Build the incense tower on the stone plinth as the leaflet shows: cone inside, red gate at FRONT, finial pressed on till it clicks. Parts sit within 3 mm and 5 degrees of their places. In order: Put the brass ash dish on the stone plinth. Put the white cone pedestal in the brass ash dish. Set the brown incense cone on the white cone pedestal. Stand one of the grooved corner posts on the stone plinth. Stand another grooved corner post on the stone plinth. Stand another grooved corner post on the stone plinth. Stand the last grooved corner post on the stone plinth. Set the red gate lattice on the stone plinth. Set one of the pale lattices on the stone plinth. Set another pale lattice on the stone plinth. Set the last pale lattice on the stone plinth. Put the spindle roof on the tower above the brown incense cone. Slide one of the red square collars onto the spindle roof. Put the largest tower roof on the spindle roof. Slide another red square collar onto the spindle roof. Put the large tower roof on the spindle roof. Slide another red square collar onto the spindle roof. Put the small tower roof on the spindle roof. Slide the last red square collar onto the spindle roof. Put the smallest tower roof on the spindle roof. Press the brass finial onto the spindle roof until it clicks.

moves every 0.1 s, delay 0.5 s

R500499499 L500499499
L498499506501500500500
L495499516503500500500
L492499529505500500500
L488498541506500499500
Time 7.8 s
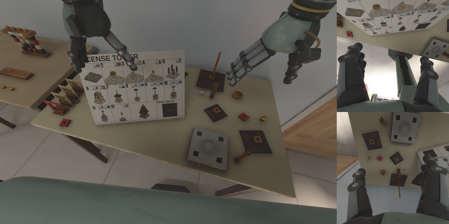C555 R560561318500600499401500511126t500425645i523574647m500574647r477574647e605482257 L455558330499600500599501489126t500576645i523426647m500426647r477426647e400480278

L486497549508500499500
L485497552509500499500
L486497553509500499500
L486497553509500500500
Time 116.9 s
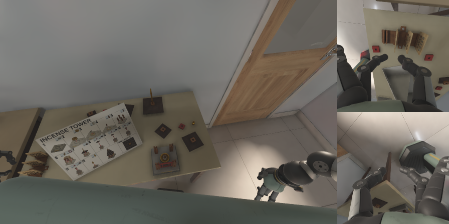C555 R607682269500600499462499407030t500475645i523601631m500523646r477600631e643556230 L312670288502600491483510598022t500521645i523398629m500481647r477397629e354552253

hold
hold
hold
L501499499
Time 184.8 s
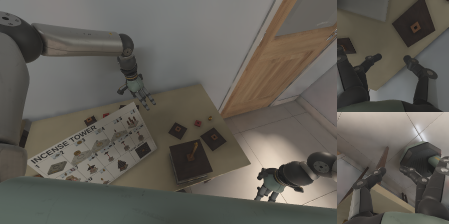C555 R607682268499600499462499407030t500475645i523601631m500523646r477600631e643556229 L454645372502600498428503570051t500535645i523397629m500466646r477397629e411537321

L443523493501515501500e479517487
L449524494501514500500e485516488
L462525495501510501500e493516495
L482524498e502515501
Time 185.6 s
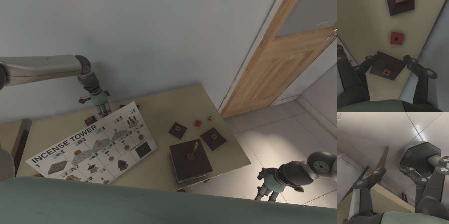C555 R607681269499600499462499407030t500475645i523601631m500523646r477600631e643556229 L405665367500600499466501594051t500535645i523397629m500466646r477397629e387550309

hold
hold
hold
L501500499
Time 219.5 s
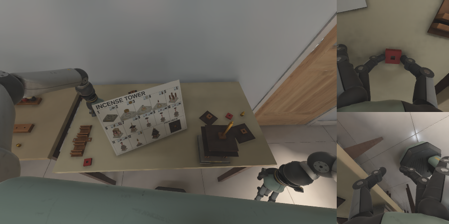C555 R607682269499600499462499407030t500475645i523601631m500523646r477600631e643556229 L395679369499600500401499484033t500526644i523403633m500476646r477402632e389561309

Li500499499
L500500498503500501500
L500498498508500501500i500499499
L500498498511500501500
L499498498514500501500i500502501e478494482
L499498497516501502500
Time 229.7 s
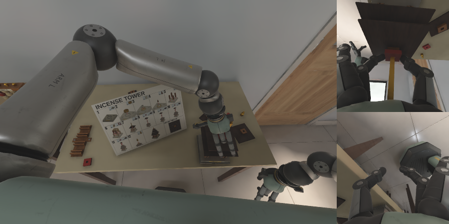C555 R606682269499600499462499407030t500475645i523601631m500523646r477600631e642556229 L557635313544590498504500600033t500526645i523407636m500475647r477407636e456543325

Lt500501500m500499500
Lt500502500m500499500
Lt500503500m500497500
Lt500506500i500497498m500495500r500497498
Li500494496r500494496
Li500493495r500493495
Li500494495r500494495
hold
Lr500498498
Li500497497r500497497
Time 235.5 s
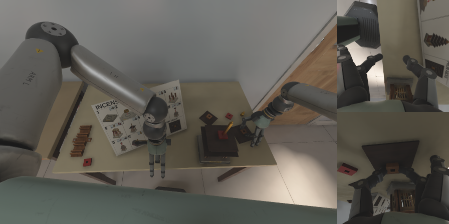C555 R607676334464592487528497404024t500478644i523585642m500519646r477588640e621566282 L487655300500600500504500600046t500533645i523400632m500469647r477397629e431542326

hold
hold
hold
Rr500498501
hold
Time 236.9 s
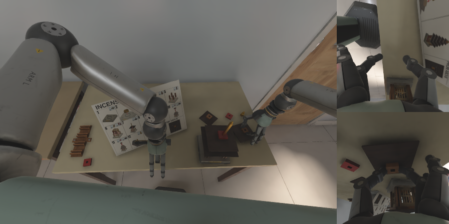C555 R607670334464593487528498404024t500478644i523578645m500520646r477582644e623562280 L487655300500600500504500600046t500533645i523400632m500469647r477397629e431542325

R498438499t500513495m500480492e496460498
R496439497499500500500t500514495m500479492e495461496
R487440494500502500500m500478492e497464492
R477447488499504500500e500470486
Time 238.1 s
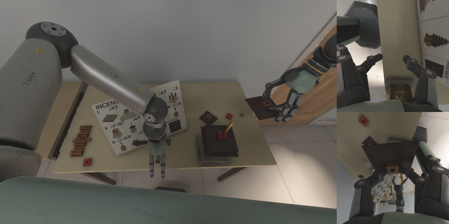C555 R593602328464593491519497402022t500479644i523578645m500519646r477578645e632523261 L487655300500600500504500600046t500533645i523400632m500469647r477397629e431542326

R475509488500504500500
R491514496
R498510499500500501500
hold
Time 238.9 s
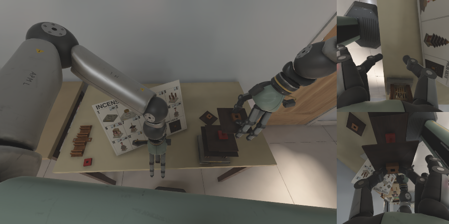C555 R559600312464593499497498400022t500479644i523578645m500519646r477578645e635526257 L487655300500600500504500600046t500533645i523400632m500469647r477397629e431543326

R499505500
R499504500
R499502499
R499501498
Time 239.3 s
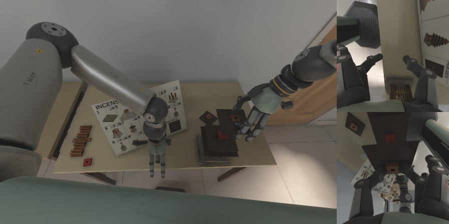C555 R559601311463593499497497400022t500479644i523578645m500519646r477578645e635526257 L487655300500600500504500600046t500533645i523400632m500469647r477397629e431543326

R499501499
R499501499
R498501499
R498501499
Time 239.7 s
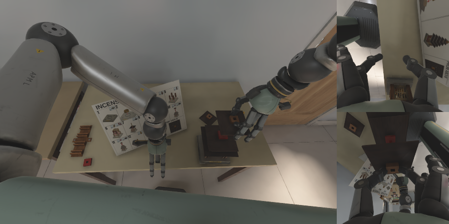C555 R559603312463593497498496400022t500479644i523578645m500519646r477578645e635527258 L487655300500600500504500600046t500533645i523400632m500469647r477397629e431543326

hold
hold
hold
R499509499
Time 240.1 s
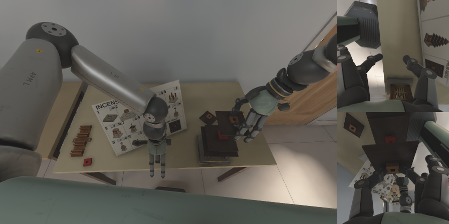C555 R559604312463593497498497400022t500479644i523578645m500519646r477578645e635527258 L487655300500600500504500600046t500533645i523400632m500469647r477397629e431543326

R499519499
R499525499
R499527499
R499527499
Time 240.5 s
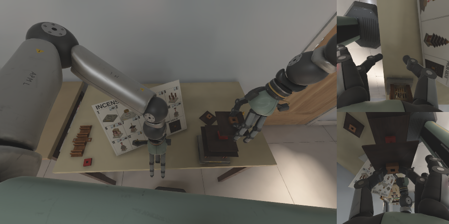C555 R559605312463593498498497400022t500479644i523578645m500519646r477578645e635527258 L487655300500600500504500600046t500533645i523400632m500469647r477397629e431543326

R499526499500501500500
R499525499
R499521499
R500515499e498503505
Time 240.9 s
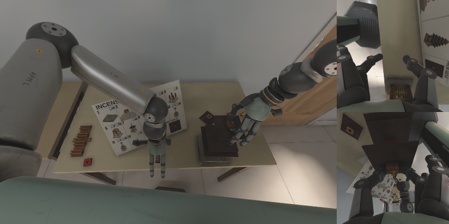C555 R559614312463593497498496400022t500479644i523578645m500519646r477578645e635530260 L487655300500600500504500600046t500533645i523400632m500469647r477397629e431543326

R499509499
R499503499
R499500499
hold
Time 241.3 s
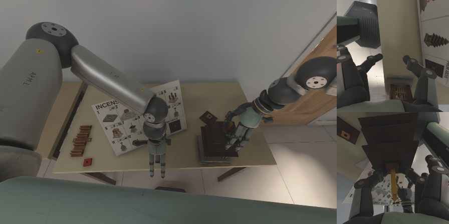C555 R559625312463593497497496400022t500479644i523578645m500519646r477578645e635535262 L487655300500600500504500600046t500533645i523400632m500469647r477397629e431543326

hold
Rt500507498m500488496
Rt500499500m500499500
Rm500501500
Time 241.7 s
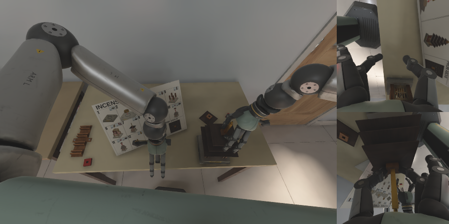C555 R559629312463593497497496400022t500479644i523578645m500519646r477578645e634536263 L487655300500600500504500600046t500533645i523400632m500469647r477397629e431543326

Rt500499500
Rm500501500
Rt500499500
Rt500495500i500502499m500505500r500502499
Rt500492500i500512494m500507500r500512494
Rt500494500i500514492r500514492
Ri500514492m500503500r500514492
Rt500499500i500513491r500513491
Ri500510492r500511492
Ri500509493r500509493
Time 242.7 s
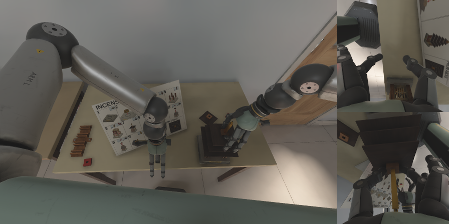C555 R559629312463593497497496400030t500475645i523579645m500523647r477578645e634536263 L487655300500600500504500600046t500533645i523400632m500469647r477397629e431543326

hold
hold
hold
hold
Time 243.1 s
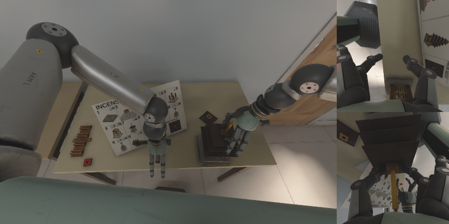C555 R559629312463593497497496400039t500471645i523595635m500528647r477595635e634536263 L487655300500600500504500600046t500533645i523400632m500469647r477397629e431543326

R499500500
hold
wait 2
R502490498 L487501498500499500500t500502500m500498499
R507481499 L473502498500498500500
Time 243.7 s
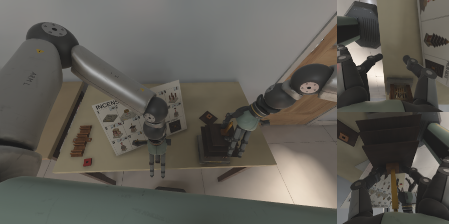C555 R559629312463593497497496400039t500471645i523603629m500528647r477603629e634536263 L487655300500600500504500600046t500533645i523400632m500469647r477397629e431543326

R514478500500500499500 L458504497500498500500t500502500m500498500e461498493
R522484501500500497500 L448505496501497500500e444506485
R535502503500500495500e502499491 L443506496501497500500e429519476
R547519505500500492500e503503493 L439506496500497500500e420522464
R553526507501500491500e503505496 L440505497500496500500e423519455
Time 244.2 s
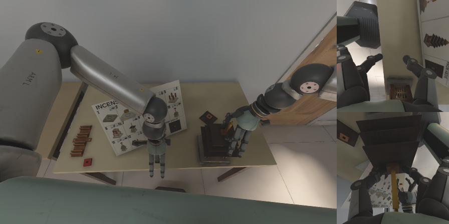C555 R559628312463593497497496400039t500471645i523603629m500528647r477603629e634536262 L485655300500600500503500600047t500533645i523400632m500469647r477397629e429543326

R553531505501500491500 L441507496500496500500e431515446
R555530505501500490500 L440507495500497500500e435511437
R554529505501500490500e501514501 L440506495500497500500e444506433
R555529506501500490500 L439506496500496501500
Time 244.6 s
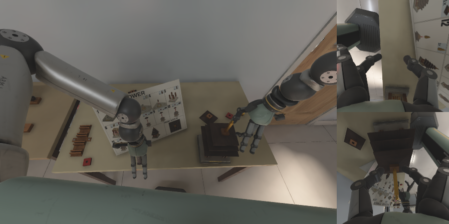C555 R570622313467594497497496400039t500471645i523603629m500528647r477603629e637534257 L465656299500600501499499600050t500534645i523400632m500466647r477397629e406545320

R553529506501500490500 L441506497501496501500
R552529506501500491500 L440506497501496500500
R548527505501500491500e498511507 L441507497500497500500
R537520503501500493500e498509506 L447510496500497500500
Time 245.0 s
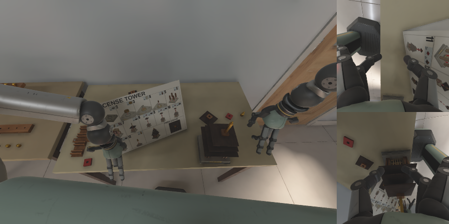C555 R594636315479598498497497400039t500471645i523603629m500528647r477603629e638538254 L439660298501600500494500600050t500534645i523400632m500466647r477397629e374553297

R524513503501500495500e499505505 L455513497
R512506502e498504504 L472517498500499501500
R503501500 L490519499
L499512499
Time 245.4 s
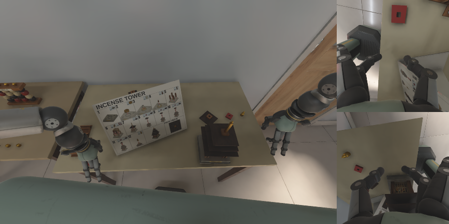C555 R618649318492600498497498400039t500471645i523603629m500528647r477603629e639543255 L412663297500600500488500599050t500534645i523400632m500466647r477397629e356553267

hold
hold
L501499499
L501501499t500499500i500497497m500502500
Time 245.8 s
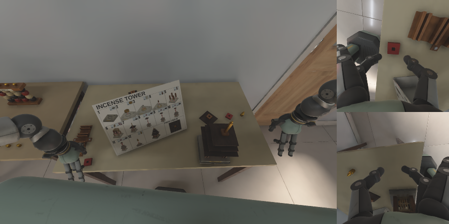C555 R630655320500600499497499400039t500471645i523603629m500528647r477603629e638546257 L394669296500600500485500599050t500534645i523400632m500466647r477397629e353552253

L501507500t500495500m500506500
L501514500t500492500m500509500
L501515499t500489500m500511500
L501513499501500500500t500499500m500503499
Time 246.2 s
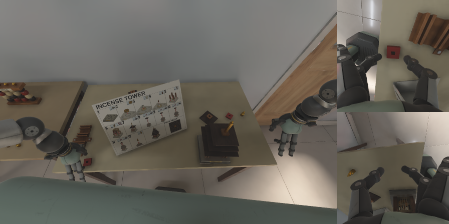C555 R630655319500600499497499400039t500471645i523603629m500528647r477603629e638545256 L393672296499600500485500599050t500534645i523400632m500466647r477397629e353553254

R500499499 L500507499t500497500i500498499m500505499r500504503
Li500497497r500500501
Lt500496500i500499499m500505500r500503503
Li500502501r500503503
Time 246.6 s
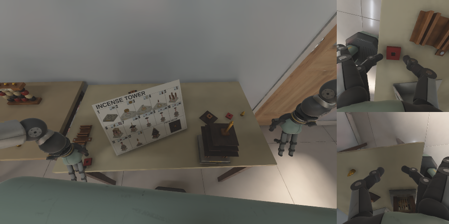C555 R630655319500600499497499400039t500471645i523603629m500528647r477603629e638545257 L394675296499600500485500599043t500531645i523401632m500471647r477397629e354553258

Li500505504r500506505
Lt500497499i500506505m500504499r500503503
hold
Li500503503r500502501
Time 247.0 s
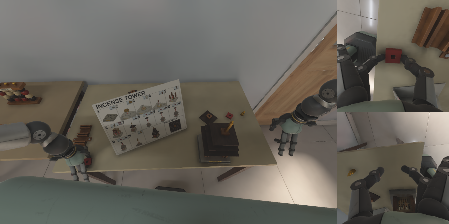C555 R630655319500600499497499400039t500471645i523603629m500528647r477603629e638545257 L394678296499600500485500599034t500528645i523400632m500476646r477400631e354554260

L499501499500500499500
L500499499500500496500i500501500
L500498499501500492500i500498498r500502502
L499498499501500489500
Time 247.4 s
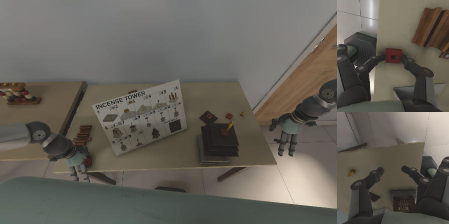C555 R630655319500600499497499400039t500471645i523603629m500528647r477603629e638545257 L394678296499600500485500599033t500527645i523403634m500476647r477403634e354554259

L498498499501500487500i500501500
L497498499502500484500r500499499
L497498500503500482500r500497498
L497498500503500481500
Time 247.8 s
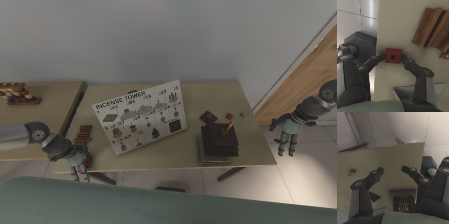C555 R630655319500600499497499400039t500471645i523603629m500528647r477603629e638545257 L394678296502600500485500599033t500527645i523406637m500476646r477405635e354554258

L497499499502501482500r500499499
L497500499502501484500
L498501499502500484500
L498501499501500486500r500501501
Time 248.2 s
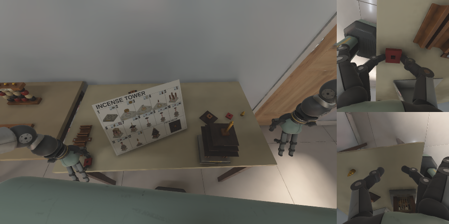C555 R630655319500600499497499400039t500471645i523603629m500528647r477603629e638545257 L394678296521598501485502599033t500527645i523407636m500476646r477406637e353553250

L499500499501501488500r500502501
L499500498501501491500
L500499499501500494500r500500499
L500496499r500501500
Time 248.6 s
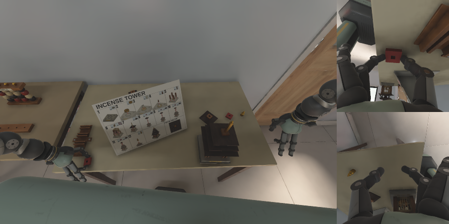C555 R630655319500600499497499400039t500471645i523603629m500528647r477603629e638545257 L393677296546589504486503599033t500527645i523408637m500476646r477404635e353552248

L500493498501499502500
L501490499501499506500e497492487
L502488499501499507500e498491487
L501492498500499505500
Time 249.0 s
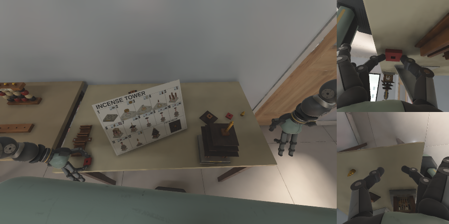C555 R630655319500600499497499400039t500471645i523603629m500528647r477603629e638545257 L393678296561579504488504599033t500527645i523408637m500476646r477407636e353554251

hold
hold
L500500500
hold
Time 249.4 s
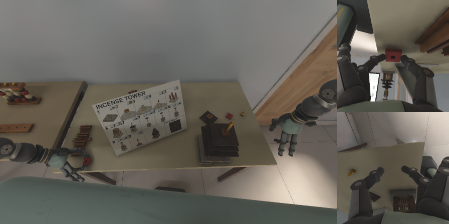C555 R630655319500600499497499400039t500471645i523603629m500528647r477603629e639546257 L393675296560580506487502599033t500527645i523408637m500476646r477407636e353552248

hold
L501499499
L502500499
hold
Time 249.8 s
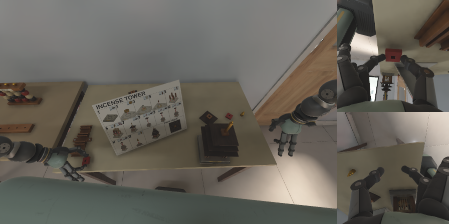C555 R630655319500600499497499400039t500471645i523603629m500528647r477603629e638546257 L393674296556582507486502599033t500527645i523408637m500476646r477407636e352551246

hold
hold
L500486499
L501471499
